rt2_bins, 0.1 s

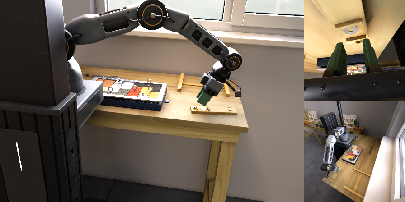R 246 -486 53, -2 44 -90, -100 -6 0, 30. Base. Camera -794 -443 497, 90 14 -41, 17 -99 4

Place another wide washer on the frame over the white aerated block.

0 128 128 125 128 128 128 173 128 128 128
